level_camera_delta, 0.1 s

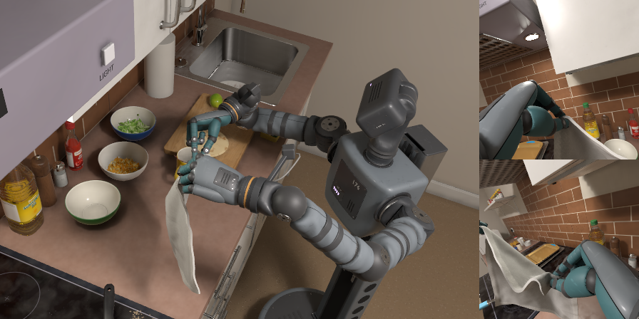R -2 797 867, -10 50 -86, -97 -23 -2, 0, tips 15 39 125, 17 54 126, 6 45 63, -10 43 56, -22 42 50. L -23 677 679, -58 66 48, 76 65 2, 0, tips 16 -38 126, 16 -53 126, 6 -45 63, -10 -43 56, -22 -42 51. Camera 1116, 8 68 73, 99 -12 0

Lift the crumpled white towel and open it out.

R499509485495504491501t503532485i506467483m500500501r500500500l501499501 L502474512485498509500t501476491i504520492m500500501r500500500l500500500
